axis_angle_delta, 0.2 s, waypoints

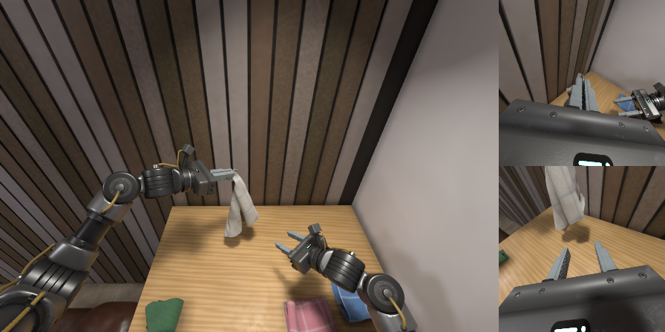R 539 -114 996, 70 54 -46, 65 -75 10, 46. L 656 63 1173, 51 -82 -27, -85 -53 0, 3. Base. Head 0 38. Camera 137 0 1610, 79 0 -62, 0 -100 0

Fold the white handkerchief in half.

left position: 0.0 0.0 0.0; gripper: 0.5
base: 0.0 0.0 0.0
